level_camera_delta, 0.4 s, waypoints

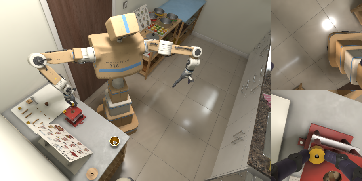R -425 1163 689, 0 100 0, 94 0 -33, 17, tips 0 -17 145, 0 17 146. L 466 903 780, 0 100 0, -94 0 -35, 126, tips 0 75 146, 0 -74 147. Base. Camera 1305, 8 79 60, 99 -10 0

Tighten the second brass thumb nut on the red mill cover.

R500500501500532500486t500528485i500459474 L500500500
